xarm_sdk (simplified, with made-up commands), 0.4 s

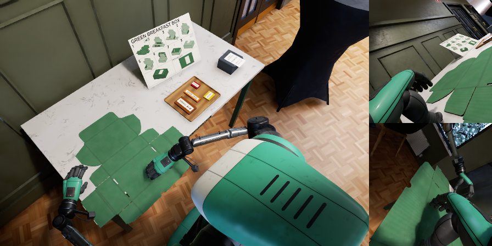R 409 -49 803, 30 2 -95, 19 98 8, 86, tips 15 -4 124, 21 97 125, 4 97 125, -13 98 122, -27 96 106. L 650 191 826, 44 -55 -71, -44 56 -71, 62, tips 15 -8 125, 21 -85 126, 4 -85 125, -13 -86 122, -28 -88 110. Base. Camera 97 207 1864, 31 -43 -85, -78 -62 3
right.set_servo_cartesian([408.6, -49.2, 803.2, 175.0, 16.7, 167.8])
right.set_gripper_position(765)
right.move_thumb(15.0, -4.1, 124.4)
right.move_index(21.1, 97.2, 125.4)
right.move_middle(3.9, 97.3, 125.1)
right.move_ring(-12.5, 97.9, 122.0)
right.move_little(-27.0, 95.7, 106.3)
left.set_servo_cartesian([649.7, 190.8, 825.6, -135.2, 0.1, -141.7])
left.set_gripper_position(545)
left.move_thumb(14.9, -8.3, 124.6)
left.move_index(21.0, -84.6, 125.8)
left.move_middle(4.1, -85.0, 125.3)
left.move_ring(-12.5, -85.6, 121.9)
left.move_little(-27.8, -87.6, 109.7)
base.move(0.0, 0.0, 0.0)

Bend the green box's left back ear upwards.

right.set_servo_cartesian([407.9, -49.0, 792.0, 175.0, 16.6, 167.8])
right.set_gripper_position(767)
right.move_thumb(15.1, -4.0, 124.4)
right.move_index(21.1, 97.6, 125.2)
right.move_middle(4.0, 97.7, 125.0)
right.move_ring(-12.5, 98.0, 122.0)
right.move_little(-26.9, 95.7, 106.3)
left.set_servo_cartesian([649.0, 184.5, 825.4, -135.2, 0.1, -141.7])
left.move_thumb(15.0, -8.3, 124.6)
left.move_index(21.0, -84.8, 125.8)
left.move_middle(4.1, -85.2, 125.3)
left.move_ring(-12.5, -85.3, 121.9)
base.move(0.1, 0.1, 0.0)
